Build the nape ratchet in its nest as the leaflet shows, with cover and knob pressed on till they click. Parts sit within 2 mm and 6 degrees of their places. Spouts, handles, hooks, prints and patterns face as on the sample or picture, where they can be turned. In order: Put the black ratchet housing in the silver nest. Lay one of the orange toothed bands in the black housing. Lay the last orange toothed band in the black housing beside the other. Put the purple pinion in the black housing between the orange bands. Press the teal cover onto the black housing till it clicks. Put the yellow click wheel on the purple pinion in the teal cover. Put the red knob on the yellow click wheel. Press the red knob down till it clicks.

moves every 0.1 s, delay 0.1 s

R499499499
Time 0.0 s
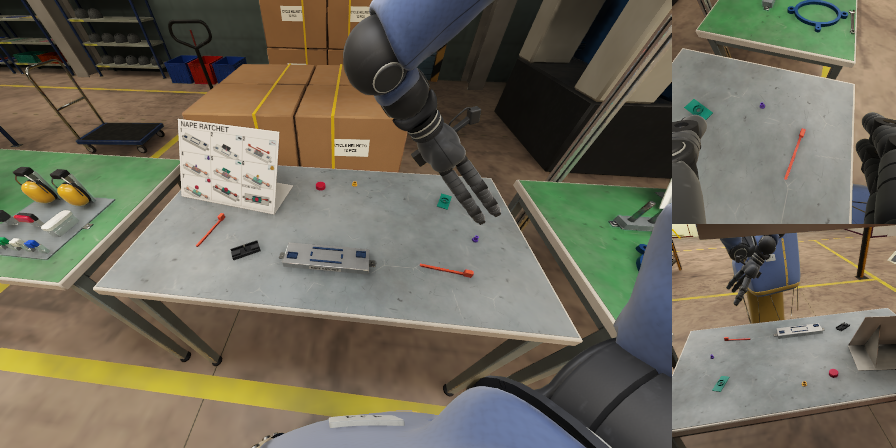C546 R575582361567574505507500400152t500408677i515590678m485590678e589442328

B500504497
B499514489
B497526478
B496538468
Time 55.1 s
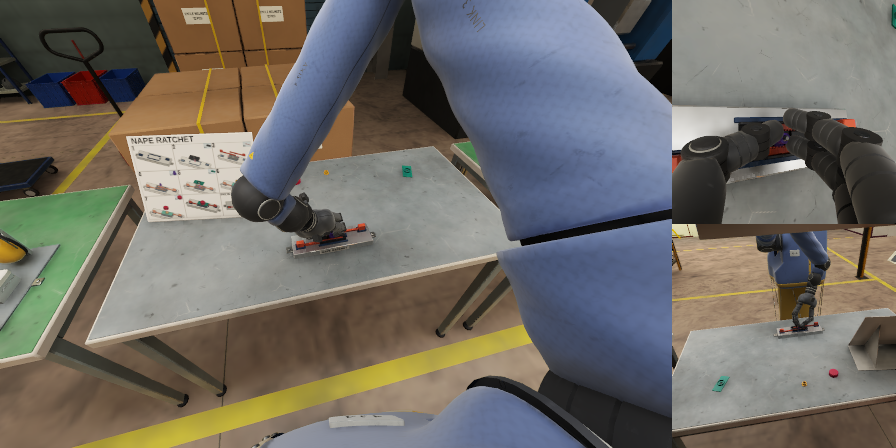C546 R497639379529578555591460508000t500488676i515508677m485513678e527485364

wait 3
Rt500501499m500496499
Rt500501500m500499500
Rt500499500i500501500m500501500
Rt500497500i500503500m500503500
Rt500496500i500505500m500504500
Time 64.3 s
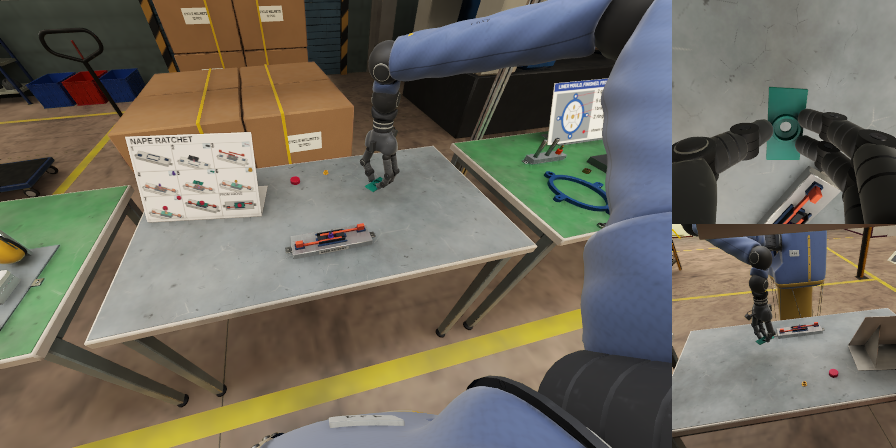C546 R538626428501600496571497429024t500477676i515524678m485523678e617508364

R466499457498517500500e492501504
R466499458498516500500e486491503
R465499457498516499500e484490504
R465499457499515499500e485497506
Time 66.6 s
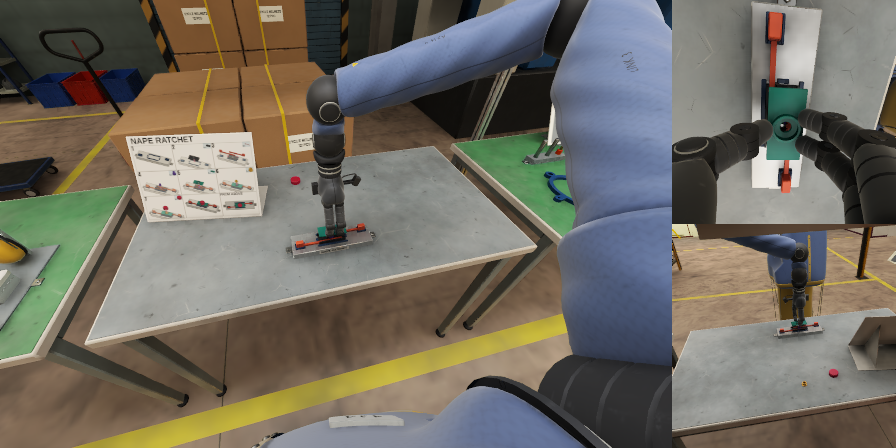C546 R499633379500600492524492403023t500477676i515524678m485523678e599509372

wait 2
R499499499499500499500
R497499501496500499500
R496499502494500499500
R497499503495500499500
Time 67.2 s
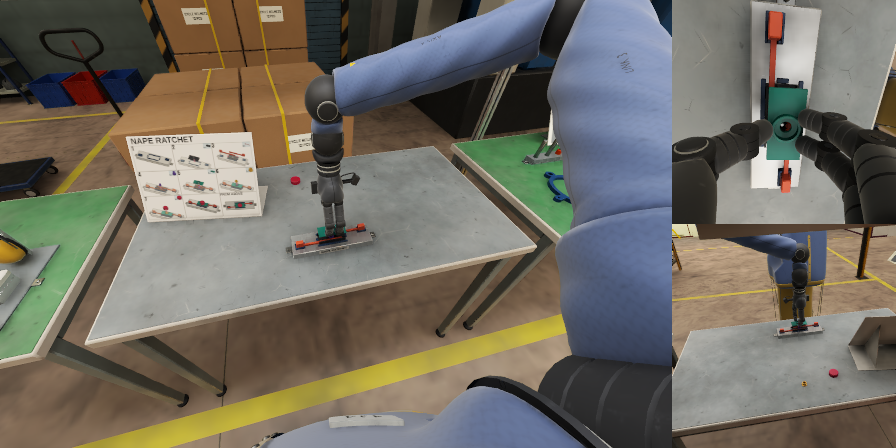C546 R498633379501599489524489404023t500477676i515524678m485523678e598509372

R499500501497500499500
R499500499
R499501499
R499503499
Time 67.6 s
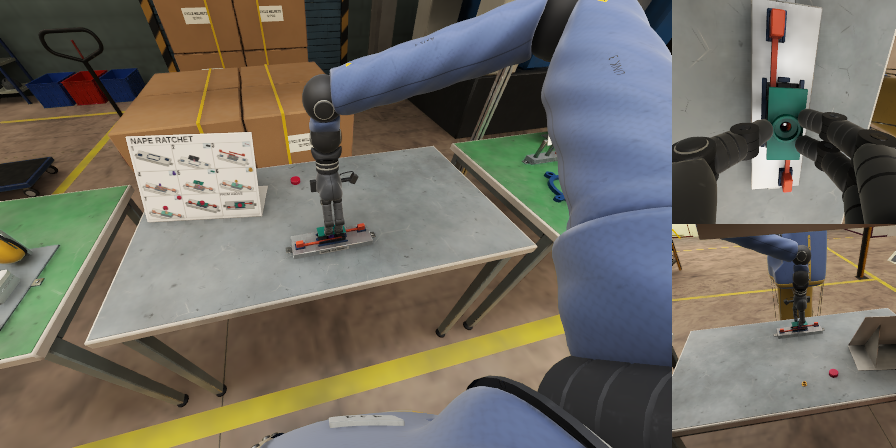C546 R498633380502599484524483404023t500477676i515524678m485523678e596510373

R500504499
R500504499
R499503499
R499503498
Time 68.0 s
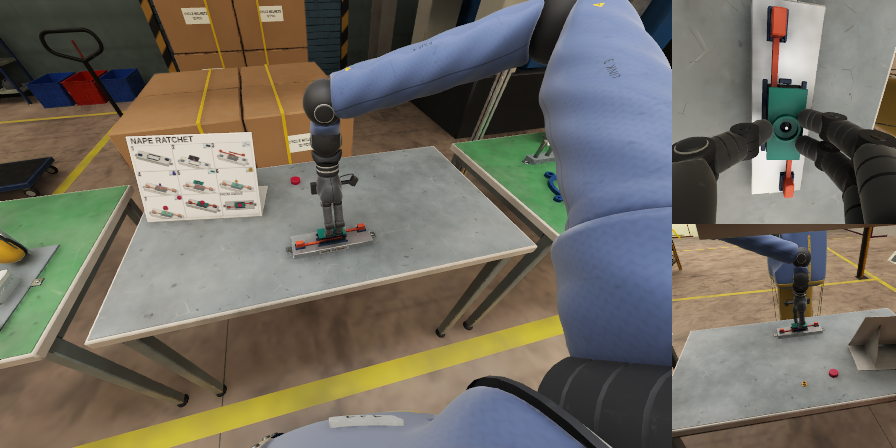C546 R498635380502599484524484404023t500477676i515524678m485523678e596511373

R499504498
R499504499
R499504499
R499504499
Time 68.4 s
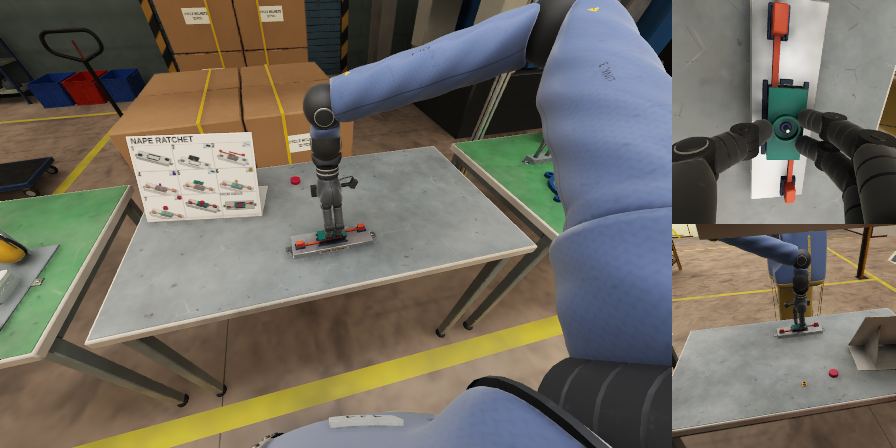C546 R498637380502599484524484404023t500477676i515524678m485523678e595513374

R499503499
hold
hold
hold
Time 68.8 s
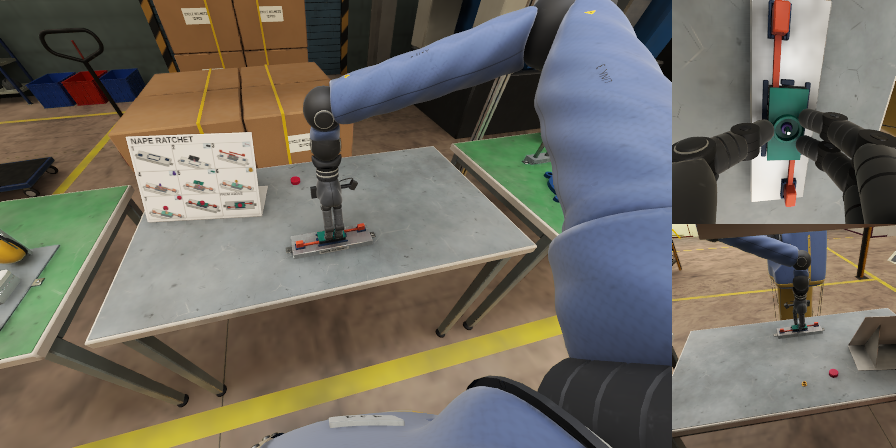C546 R498639380502599484524484404023t500478675i515524678m485524678e595514374

R499502499
R500504499
R500506499t500503499e498503501
R500508498t500501500i500495498m500494498
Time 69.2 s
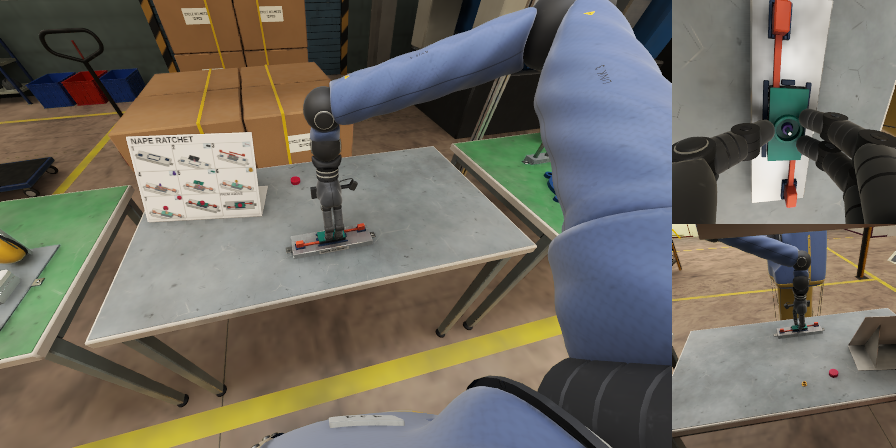C546 R498639380502599484524484404023t500479675i515525678m485524678e595514375

R499509498
R500511498i500495499m500495499
R500513498
R500516498
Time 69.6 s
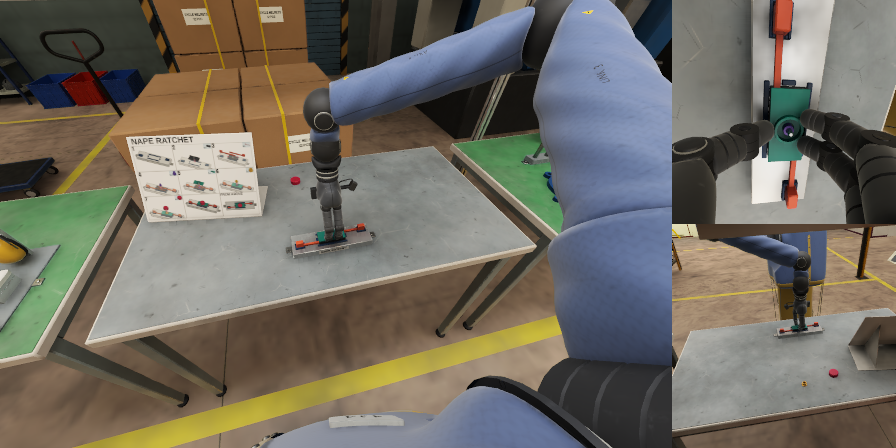C546 R497640381502599484524484404024t500479675i515526678m485525678e594514375

R500518498
R499499500500500500500
R500499498
hold
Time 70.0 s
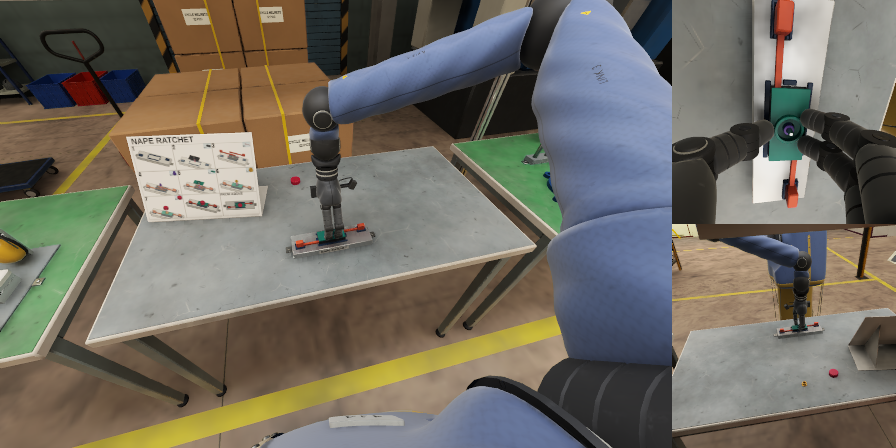C546 R497639381503598482524482405025t500478675i515526679m485526679e594514375

Rt500503499m500493498
hold
hold
R499500497t500502500i500496499m500496499
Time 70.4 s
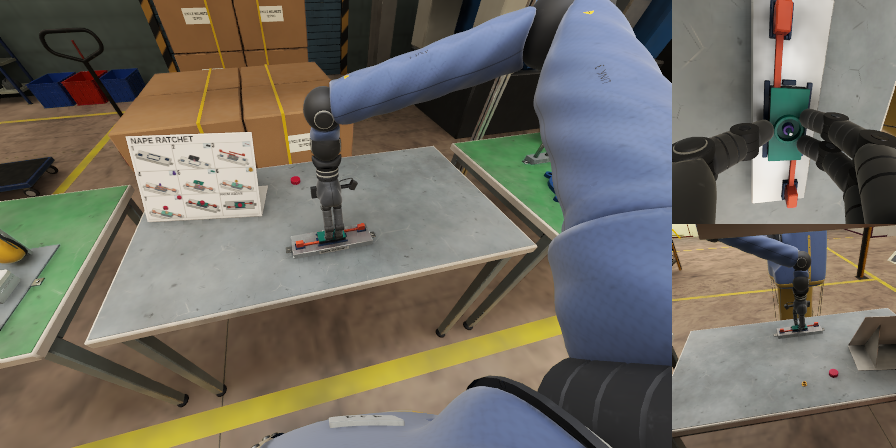C546 R498639381502599483524483404024t500478675i515525678m485525679e595514375

R499498497t500501500i500498499m500498499
Rt500499500i500501500m500501500
Rt500499500i500502500m500502500
R499497498t500497500i500504500m500504500
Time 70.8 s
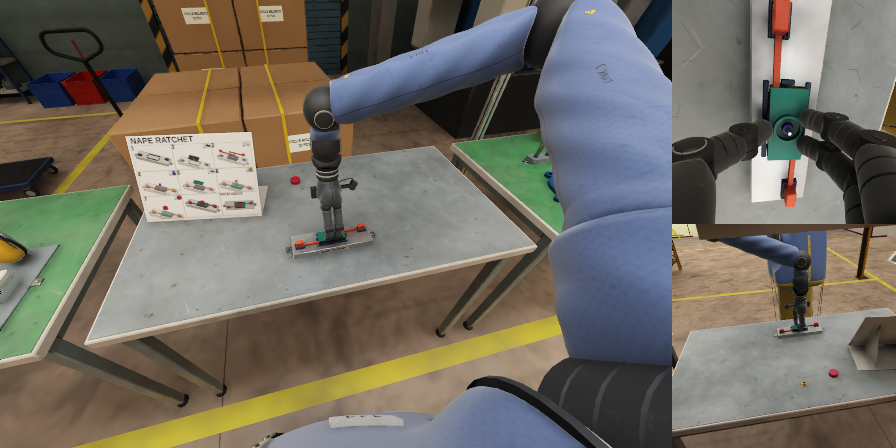C546 R498639380502599483524483404026t500477675i515525678m485525678e595513374

R500495499t500496500i500505500m500505500
R500491499t500493500i500505500m500506500
R499487500t500494501
R498483508501498500500t500495501m500502500
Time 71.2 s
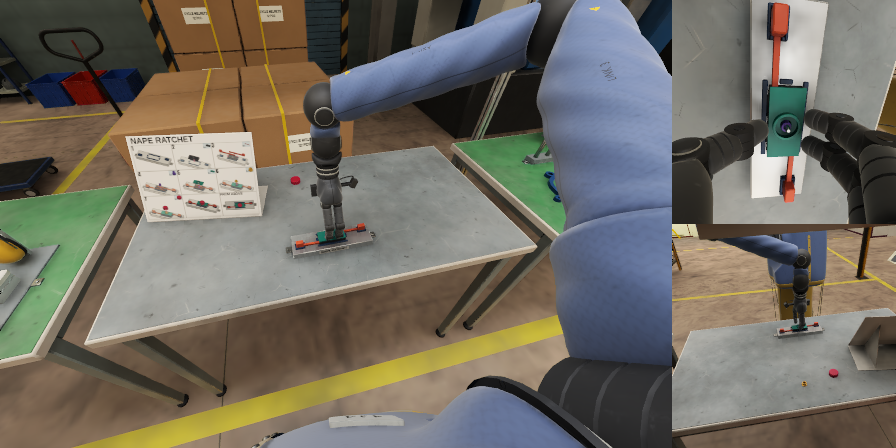C546 R498636380502599483524483404037t500471676i515530678m485531679e595512374

R498482519502496500500
R497485533504492501500e491487498
R495491543506487501500t500499500e487488500
R495495548509482501500e485491501
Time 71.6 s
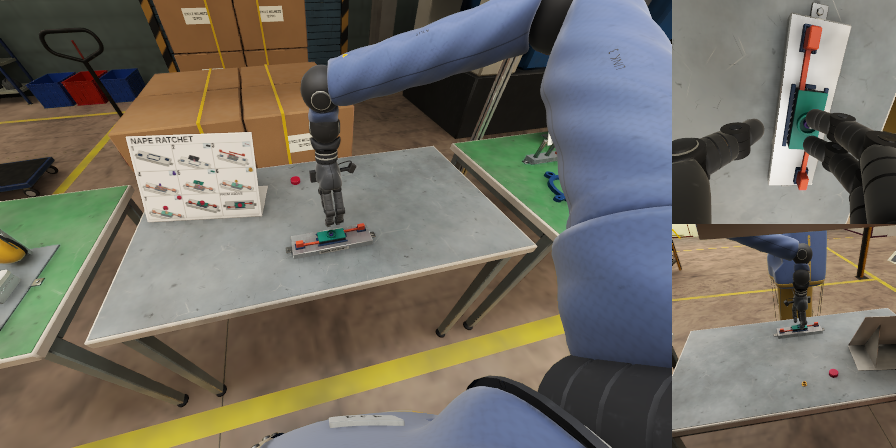C546 R497630389502599486531486406041t500468676i515532678m485532679e594507373

R496498549511479501500e485493501
R496499549513475500500e485492500
R496500549515471498500e485492500
R495499549516470497500e484493501
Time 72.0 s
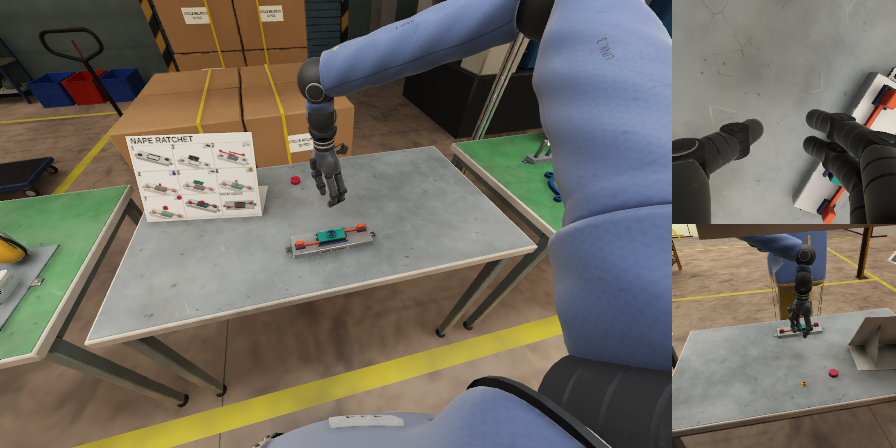C546 R496630411503600502559499419042t500467676i515532678m485532679e587503373

R495499549515471496500e485494501
R495500549515471494500e483495501
R496500549516471492500e484499502
R495499550516471490500e492515507
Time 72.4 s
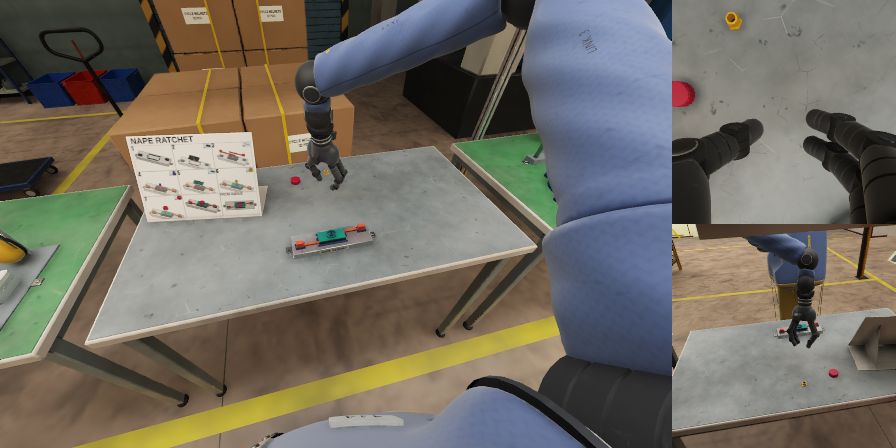C546 R494630434504597524588508453042t500467676i515532678m485532679e580499373

R495499549515472489500e499529511
R496502550515473487500e500533512
R497502549515475486500e496528510
R496506544513478487500
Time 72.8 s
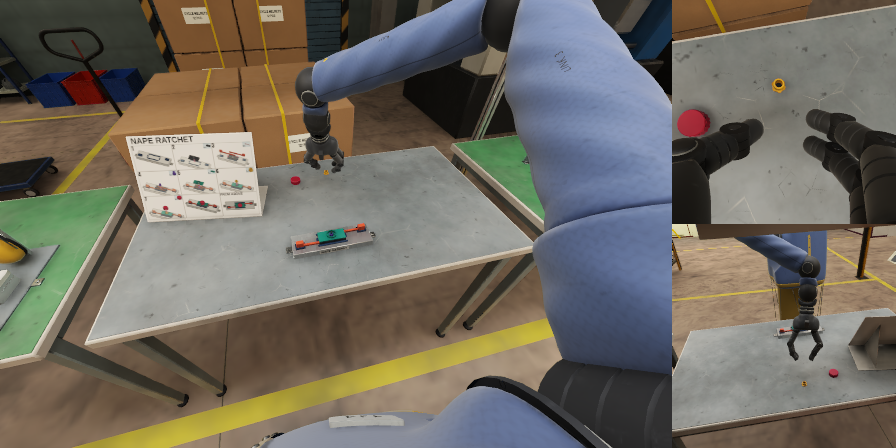C546 R492630460505587548600494499042t500467676i515532678m485532679e577507376

R496511537511482489500e491521507
R497515526509486491500e497527508
R498518516507490493500e497525507
R499515507505494496500e497517505
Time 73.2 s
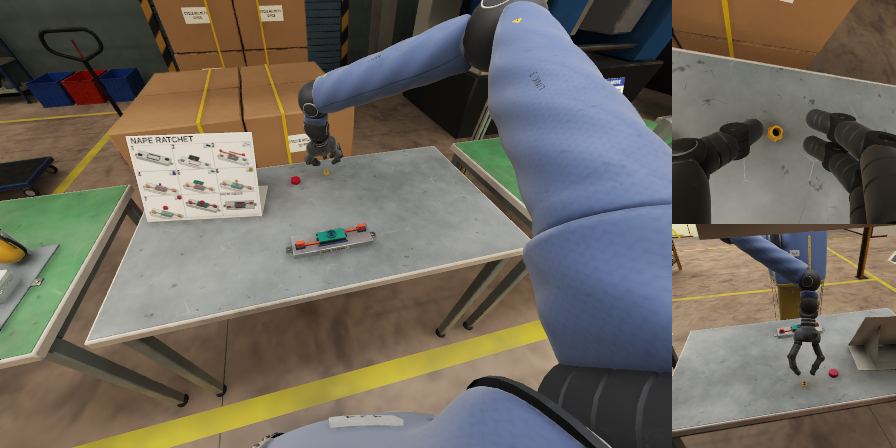C546 R491635475506579561595477521042t500467676i515532678m485532679e574516379

R499509501503497498500e498511503
R499503499
R499501498501500500500
hold
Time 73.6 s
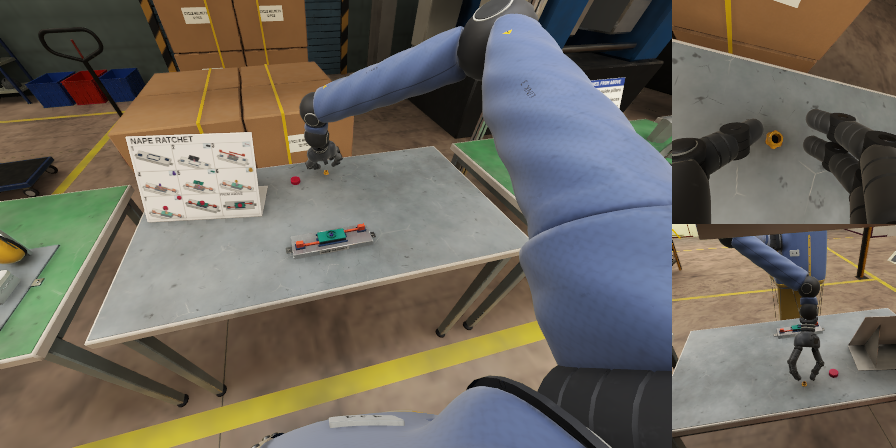C546 R491639476505577564593473524042t500467676i515532678m485532679e573519380

hold
hold
R499503500t500505500i500494499m500494499
R498507501
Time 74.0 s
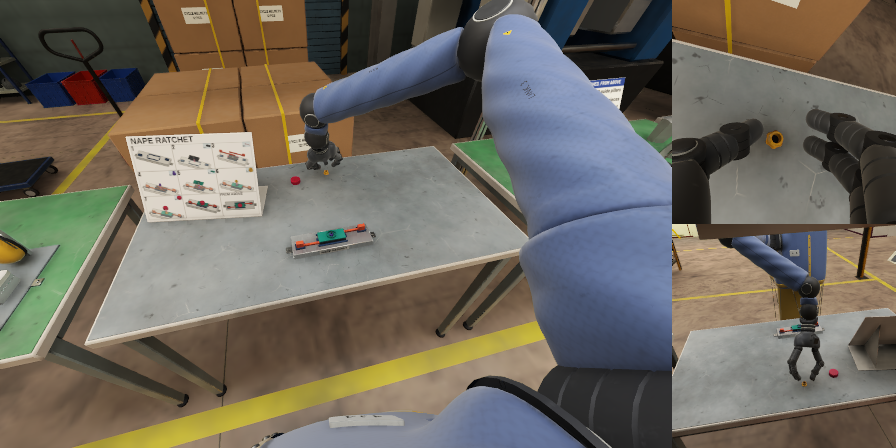C546 R491640476505577564593473524041t500467676i515531678m485532679e573520380

R498511501i500494500m500494500
R499513500t500504500i500496500m500495500e501520504
R500511499t500504500i500496500m500495500e508523503
R500506498t500504500i500495500m500495500e508519502
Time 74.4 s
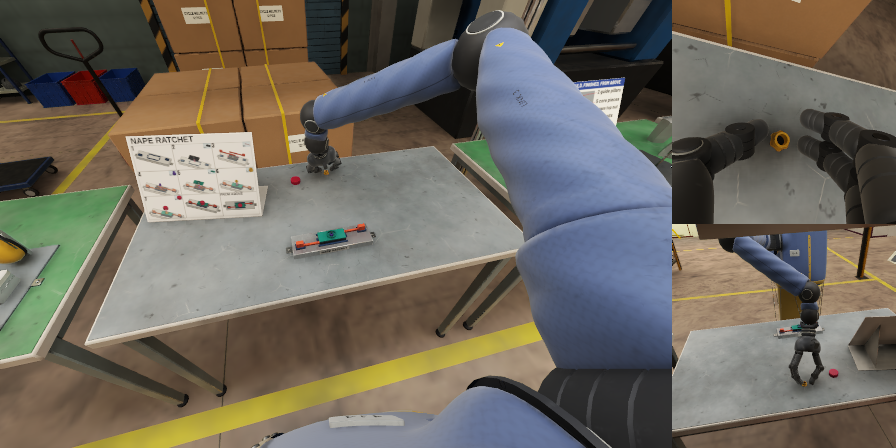C546 R491645477506577564593473524028t500474676i515525678m485524678e572524381

R500503499t500504500i500495500m500495500
Rt500503501i500496500m500495500
Rt500503501i500495500m500495500
Rt500503501i500495500m500495500
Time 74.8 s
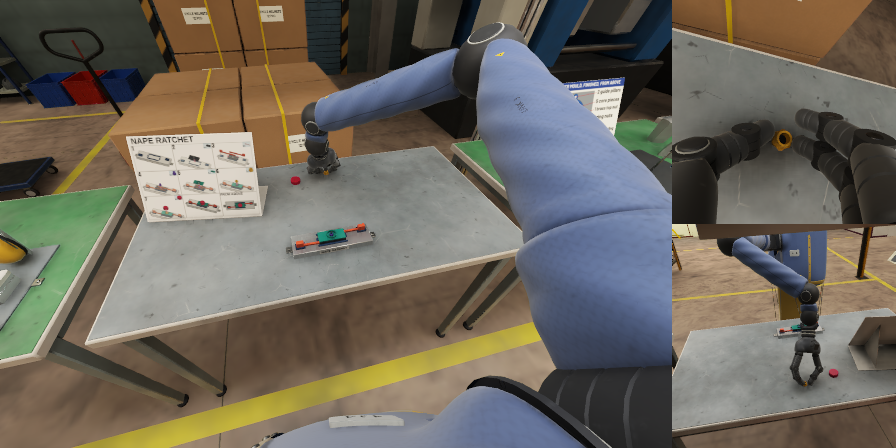C546 R490646477505577564593474524017t500480676i515520678m485519678e574528382

Rt500504501i500495500m500495500
Rt500504501i500495500m500495500
Rt500498500i500495500m500500499
Ri500495500m500500499
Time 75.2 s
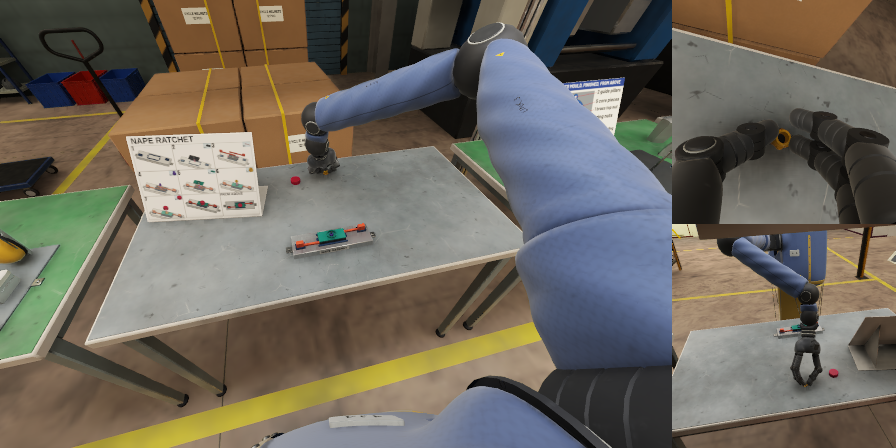C546 R490646477505577564593474524009t500483677i515514678m485516679e574528382

Ri500495500
Ri500495500
Rt500501500i500499499m500498499
Rt500503500i500500499m500496499
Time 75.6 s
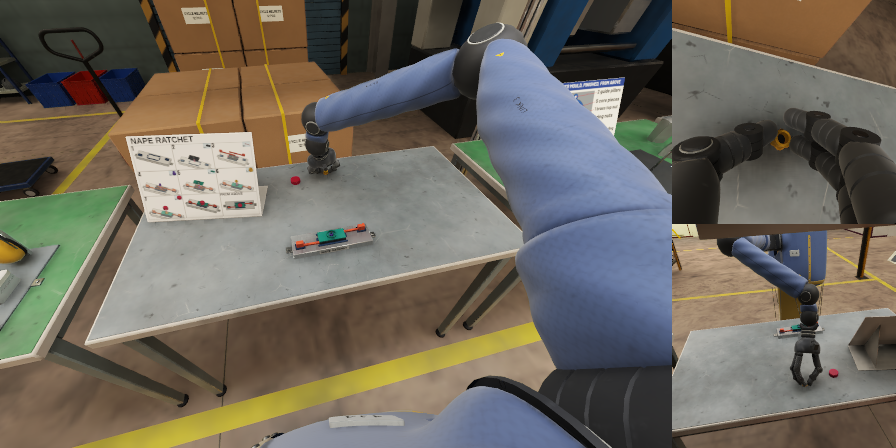C546 R491646477505576564593474524008t500482676i515508678m485517678e574528382

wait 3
R500499499i500499500m500496499
hold
hold
R500493498
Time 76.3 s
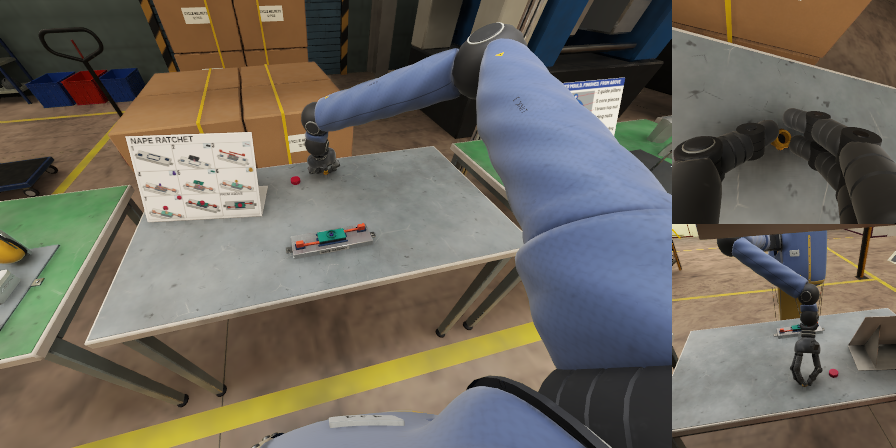C546 R491646477505577564593474524006t500483676i515508677m485516678e574528382

R500484498
R500471495
R500461488500499500500
R501459477
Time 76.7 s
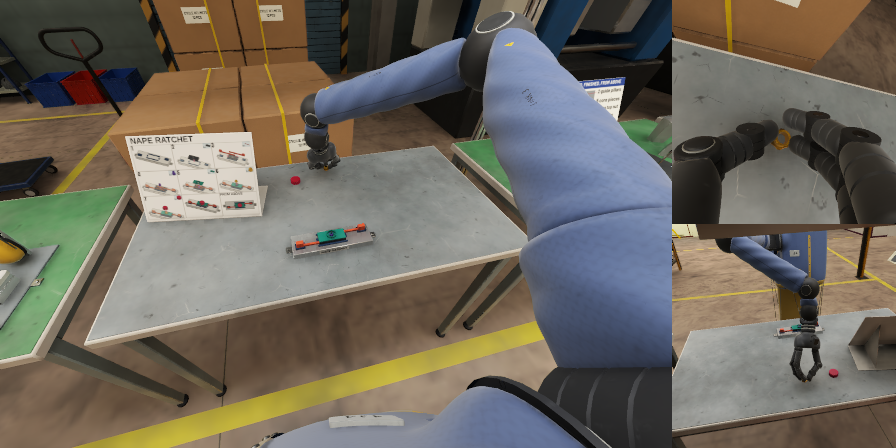C546 R491640476505577564593473524006t500483676i515508677m485516678e575524380

R502465464500499500500
R502478454500498499500
R503490448499498499500
R503497444499498499500t500503499e512491495
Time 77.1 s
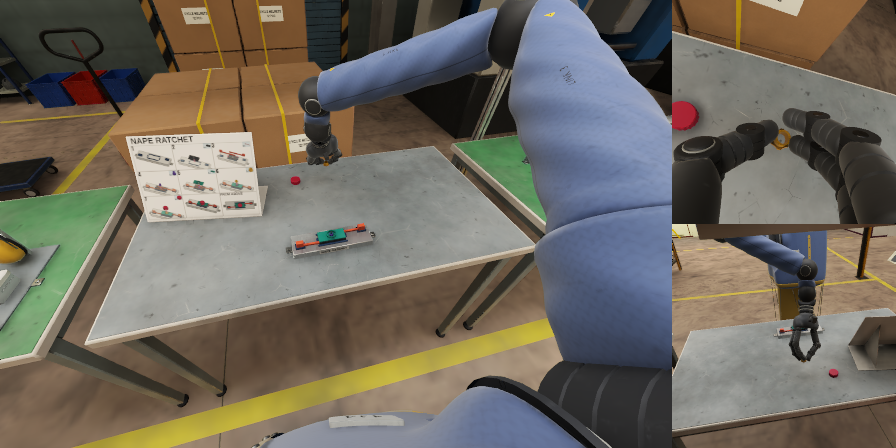C546 R492626459503576565593473527006t500483676i515508677m485516678e583514377

R503498444500498500500m500496499e510491495
R502500443499498500500e507492496
R503500444499498499500
R504500444499498499500t500503499
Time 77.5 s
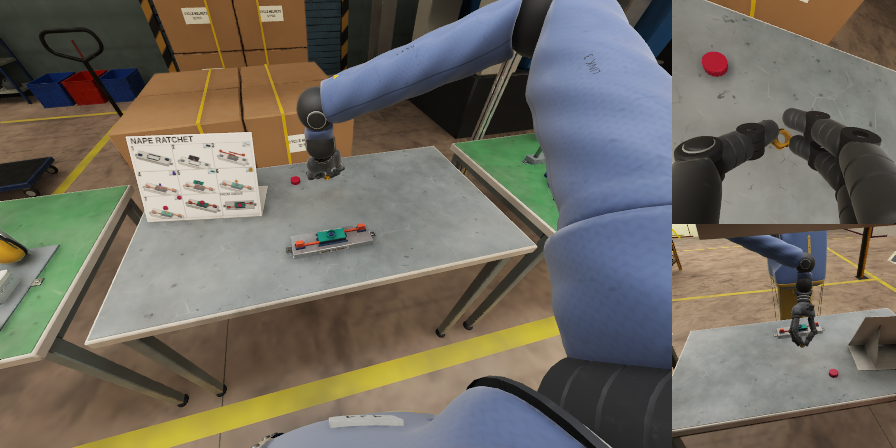C546 R493625435501576565592474530006t500483676i515508677m485516678e588509375

R503500444499498499500
R503500443499498499500e496491498
R503499443499498499500e486478495
R503499443499498499500e477470493
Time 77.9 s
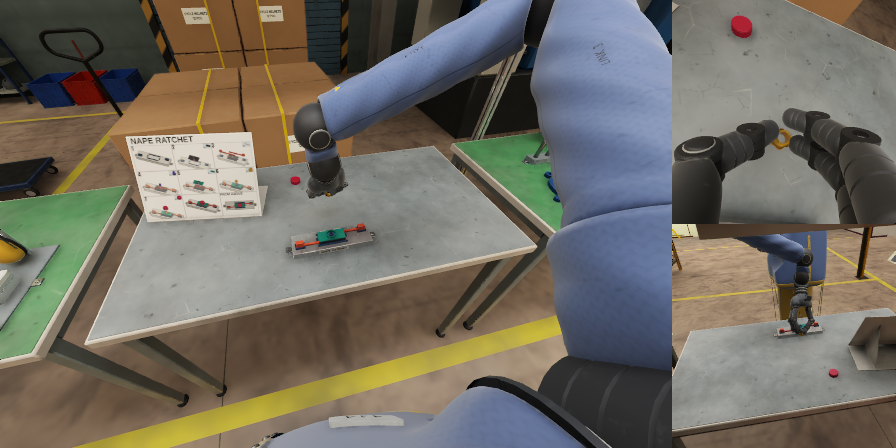C546 R495625411499576564590473534006t500483676i515508677m485516678e587505373

R502500444e473473495
R502502447499499500500e464471492
R503505453e462476493
R502509462499499499500e469492499
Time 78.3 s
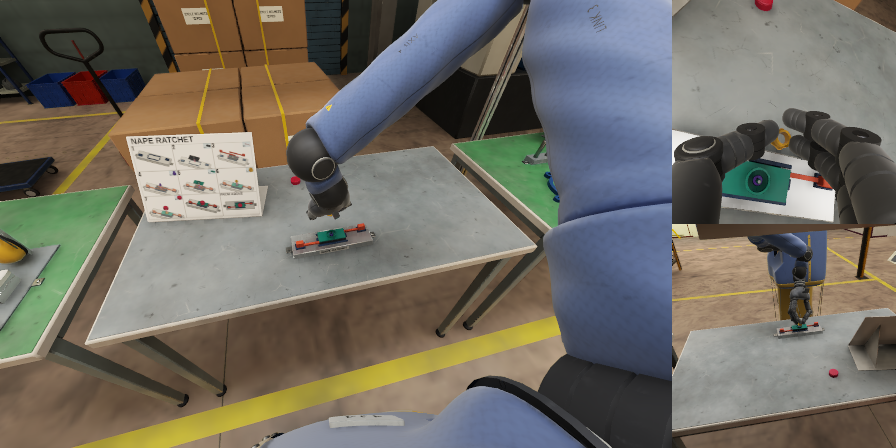C546 R497626388496576565590474536006t500483676i515508677m485516678e574491370

R501513473
R501512486
R500508495t500502499
R499504497
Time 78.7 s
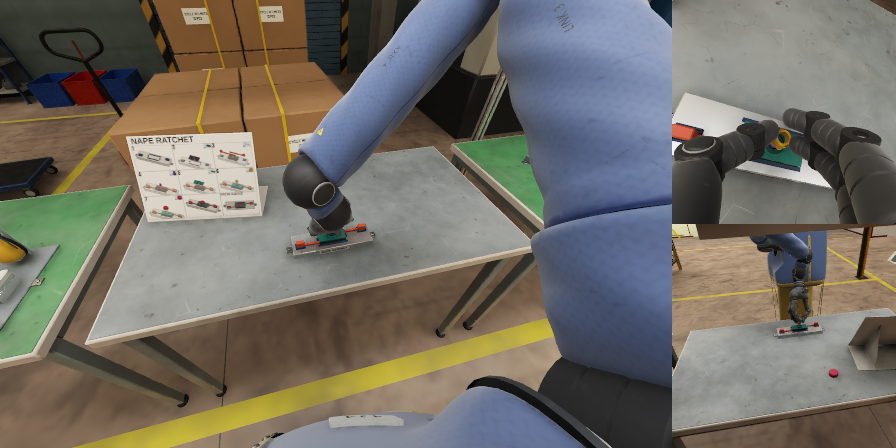C546 R498631379497577564589473537006t500483676i515508677m485516678e563490371

R499502498
hold
hold
hold
R498499498501500499500e494498499
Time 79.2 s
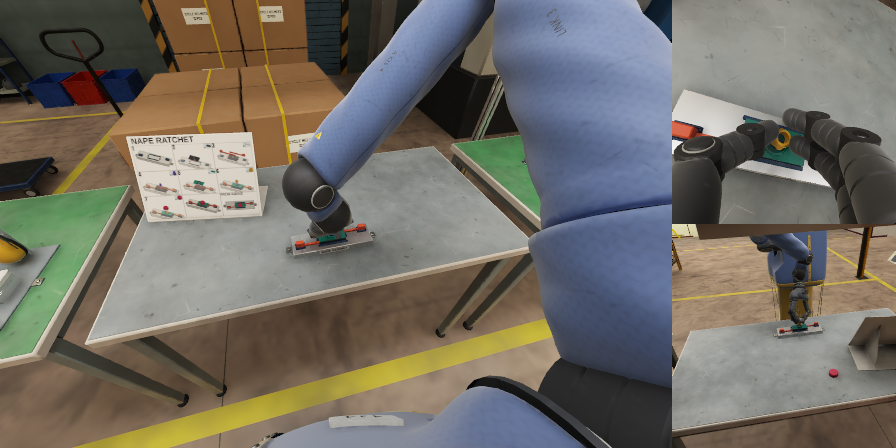C546 R498633379497577564589473537006t500483676i515508677m485516678e562491372

R498499497501501497500e478492496
R498500496501502497500e476490495
Re484491495
R499501499
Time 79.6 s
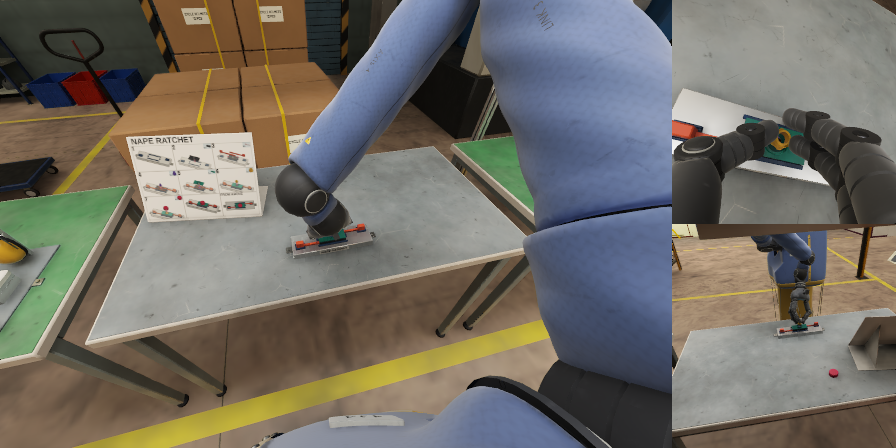C546 R497633378499577564589471536006t500483676i515508677m485516678e553488370

R500503499e500502501
R500505499e500504502
R499503499
R499503498
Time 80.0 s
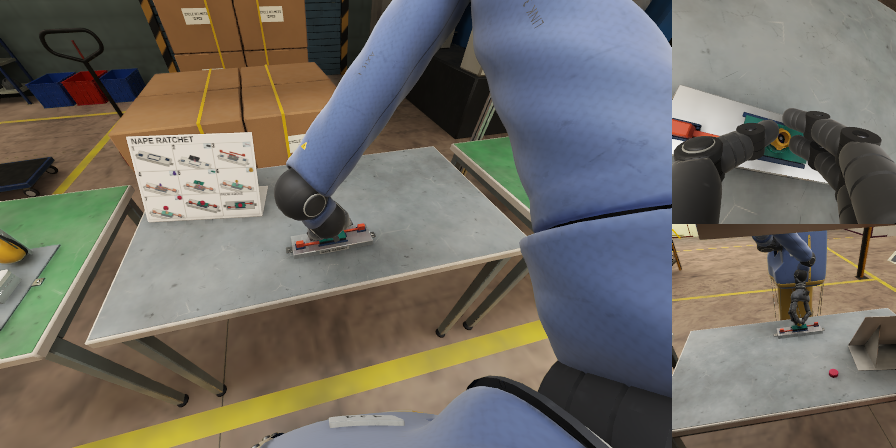C546 R497635378500576565589470535006t500483676i515508677m485516678e550487369

R499503498
R499503499
R499504499
R500503499
